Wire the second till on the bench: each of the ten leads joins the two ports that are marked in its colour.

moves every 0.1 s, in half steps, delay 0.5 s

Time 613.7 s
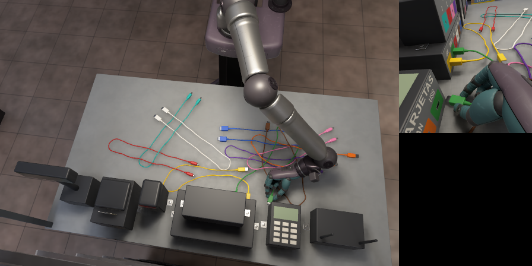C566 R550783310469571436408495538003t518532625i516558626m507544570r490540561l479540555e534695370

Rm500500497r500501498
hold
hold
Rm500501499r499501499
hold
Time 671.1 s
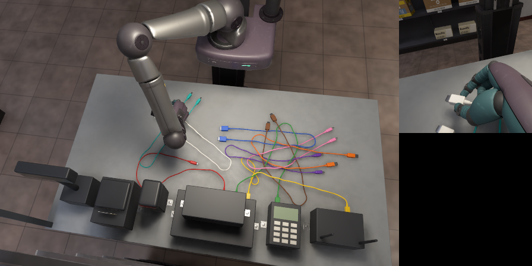C566 R453771396443571541554495584004t517533624i516560625m507545562r490543556l478542551e449666393

R556498428500432500500e570508446
R554498429500432500500
R554498429500434500500
R552500429498434500500
R552500427498432500500
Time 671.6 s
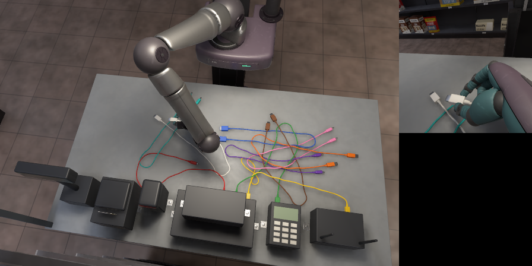C566 R464770380430570511510494599004t518533624i516560625m507545562r490543556l478542551e464666378

R550498428500432500500
R550498428500432500500
R548498428500432500500e546496484
R548498428498432500500
R547498426498434500500t502518494i502482493
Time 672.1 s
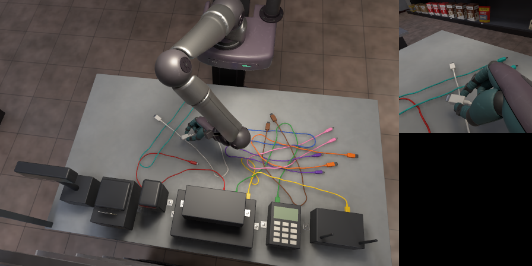C566 R476770363433570476462494592004t518533624i516560625m507545562r490543556l478542551e478666370

R547498426500434500500t502522492i503479491
R544504421500436500500t502520493i503481493
R537514416500440500500t502522492i504479492
R523528419500456498500t503525490i505476490
R509540427500472498500t503528488i505472487
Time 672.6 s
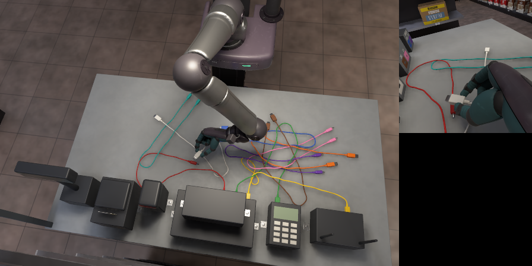C566 R488770346453570447422494562004t518533624i516560625m507545562r490543556l478542551e488665366

R497538441t503531486i506470485
R495528456t503533484i507467482
R494514475
Rt501526489i505473487r500501499
Rt499518494i503481493m500501499
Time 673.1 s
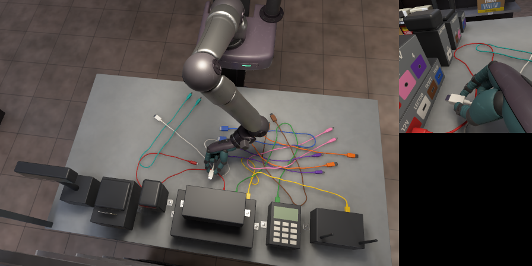C566 R497773328478570432403494525003t519534624i515560625m507545562r490543556l478542551e493665365

Rt499515495i503484494
hold
Rm500500501
hold
hold
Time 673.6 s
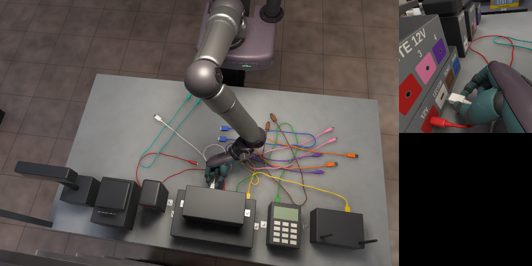C566 R497778320481570431402495521003t520534624i516560625m507545562r490543556l478542550e493669364

hold
R497498503
hold
hold
hold
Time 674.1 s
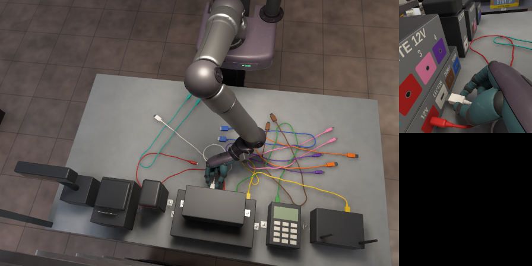C566 R496778320481570431402495521004t519534624i516560625m507546562r490543555l478542550e493669364

hold
R500498500500496502500
R497498497503494503500
R497498495503490505500
R497498495505490505500
R497498495
R497498495
R497498495
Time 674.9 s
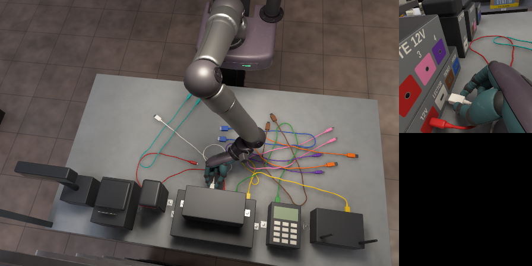C566 R496778320481570431402494520004t519534624i516560625m507546562r490543555l478542550e493668364

R497498495
R499498494500500498500
R498498492499500496500
R498498490499500494500
R498500490497500495500t499519494i503479492
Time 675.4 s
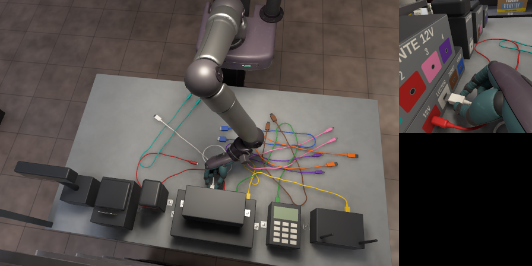C566 R496778319483572432402491515004t519534624i516560625m507546562r490543555l478542550e494668364

R499500488497500495500t501522492i504476490
R501500487497500495500t502526490i505473488
R501500485499500494500t504528487i506470485
R501498485499498494500t504531486i507467483
R501498485t504532485i507466482
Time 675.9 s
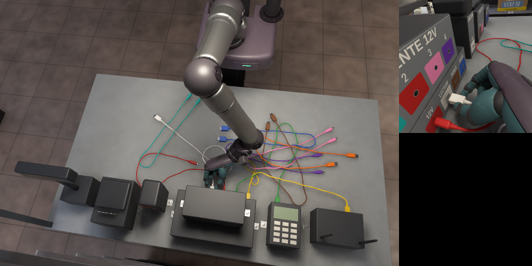C566 R496778317484572432401493516004t518534624i516560625m507546562r490543555l478542550e493667364

hold
hold
R501498485
R501496484
hold
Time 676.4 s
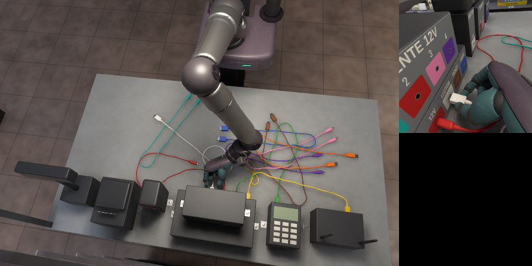C566 R496778317487572432401497516003t517535624i516560625m507546562r490543555l478542550e491667365

hold
hold
R501500496
R502500498
R500500502
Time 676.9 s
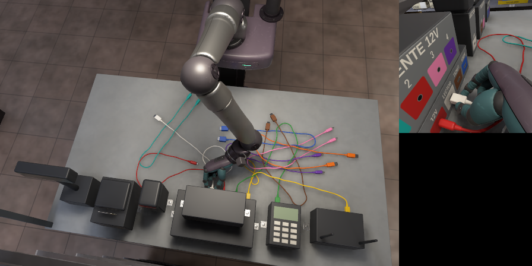C566 R495777315487572432401497516002t516535624i515560625m507546562r490543555l478542550e491667365

R501498504t505532485
R501498504
hold
hold
Rt503525490i505473488
Rt501509497i502490497
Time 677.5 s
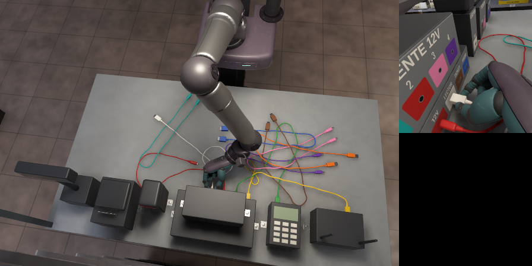C566 R495777316488572432401498515003t517535624i516560625m507546562r490543555l478542550e491667365

Rt500499500i500501500
Rt500497500i499503500
Rt500495500i499504500
Rt499492500i500506499m500498504r500498504l500498504
Rt498495500i500505499m500497505r500499503l500499503
Ri500502500m500499505r500498507l501498506
R499496506i500499500m500500506r500499503l501499503
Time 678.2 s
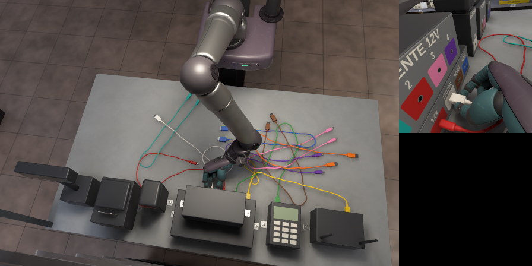C566 R495777316488572431401498515005t518533624i516562626m507546563r490543555l478542550e491666365

R502482518t499500500m500500504r500497504l500500502e493492506
R501466534500498500500r500499503l500500502
R493452555500488500500m500500502r500499503
R480450570498474500500m500500502
R464464569498458502500r500500502l500500502
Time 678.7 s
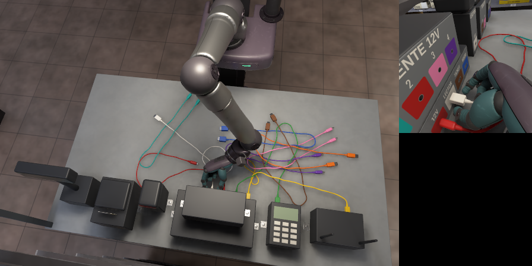C566 R496777316488572431401498515014t516527624i515568625m507543568r490541561l478540555e491666365

R452482560498446502500m499500502r500501501
R444496551498440502500r500501501
R443502549500438500500l501500501
R443502547500436500500
R445500547498436500500
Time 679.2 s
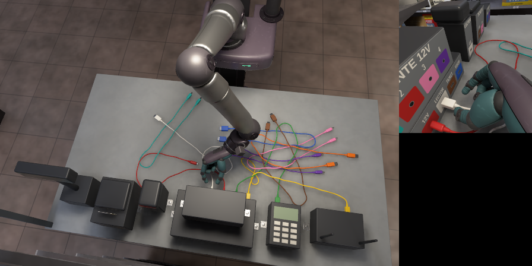C566 R494770325494571430400497506013t515527624i515567625m507543572r490539565l478539558e486657371

R444502545498436500500
R446504544498436500500
R446510542498436500500
R448514542498436500500
R451516539498440500500
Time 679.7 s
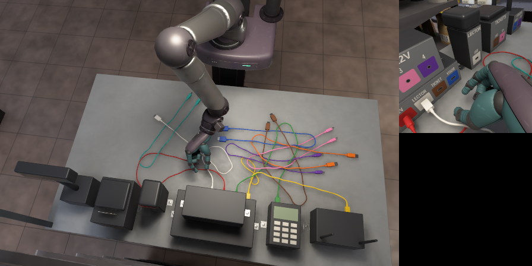C566 R483769335524571434407496463013t515527624i515567625m506543574r490540566l479539560e471651381

R457516536498446500500
R466514530500456500500
R474510522500468500500
R485506514500480500500
hold
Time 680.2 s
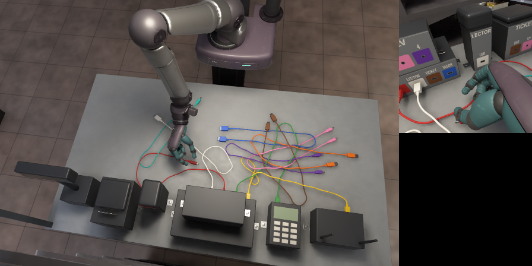C566 R473771344551570450434495425013t515527624i515567625m506543574r490540566l479539560e455651395

hold
hold
R502498502
hold
hold
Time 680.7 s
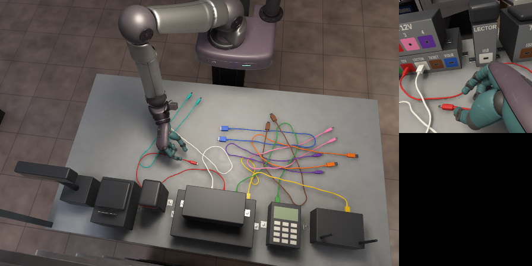C566 R466773350562570465455495411013t515527624i515567625m506543574r490540566l479539560e450654399

hold
R504498499
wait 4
R517510492500502500500
R533522483
R544538476500504500500
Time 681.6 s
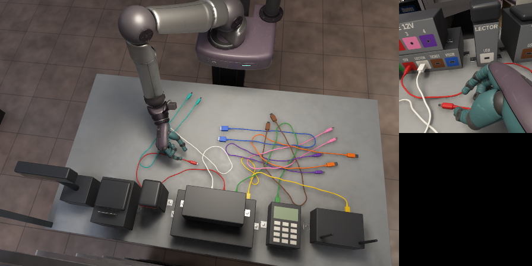C566 R467773349562570465456495410013t515527624i515567625m506543574r490540566l479539560e450654399

R540546477
R528546486
R517538492
R508524498
hold
hold
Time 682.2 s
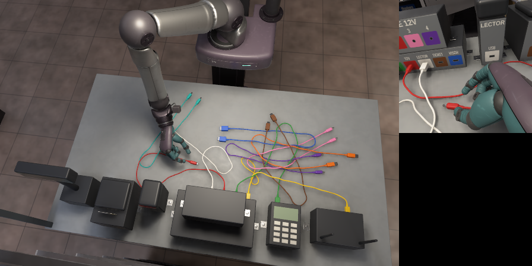C566 R472778346562570464455495411013t515527624i515567625m506543574r490540566l479539560e450659395

R500502502
hold
Rt497499500
Rt498504500i500496500
hold
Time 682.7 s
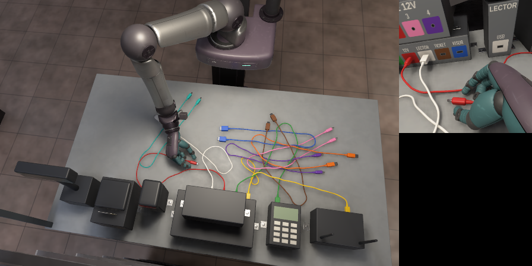C566 R475784345562570464454495411012t517527624i515567625m506543574r490540566l479539560e450664392

Rt498504500i500496500
Rt498504500i500496500
Rt498504500i500496500
Rt497504500i500496500
Rt497505500i500495500
Rt497505500i500495500
Rt497506499i500495500
